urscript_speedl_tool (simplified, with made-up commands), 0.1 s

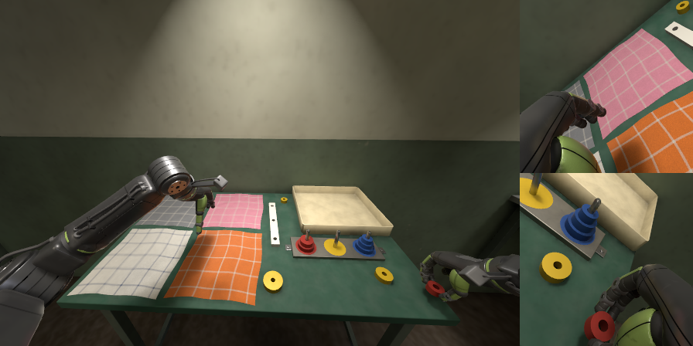R 449 454 271, -1 100 0, 3 0 100, 25, tips 15 25 124, 24 65 125, 6 65 125, -10 41 57, -22 41 51. L -170 358 428, 0 100 0, -4 0 -100, 96, tips 15 12 123, 21 -106 124, 4 -106 125, -13 -107 122, -28 -104 102. Base. Camera 1310, 0 44 90, 100 0 0

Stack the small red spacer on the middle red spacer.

right: speedl(in_tool([0.060, 0.033, -0.101, 0.00, 0.00, 0.00]), a=5)
right: rq_move(227)
right: set_thumb([0.000, 0.000, 0.000])
right: set_index([0.000, 0.000, 0.000])
right: set_middle([0.000, 0.000, 0.000])
right: set_ring([0.004, 0.017, -0.007])
right: set_little([-0.004, 0.010, -0.009])
left: speedl(in_tool([0.000, 0.000, 0.000, 0.00, 0.00, 0.00]), a=5)
left: rq_move(0)
left: set_thumb([0.000, 0.000, 0.000])
left: set_index([0.000, 0.000, 0.000])
left: set_middle([0.000, 0.000, 0.000])
left: set_ring([0.000, 0.000, 0.000])
left: set_little([0.000, 0.000, 0.000])
set_base([0.000, 0.000, 0.00])
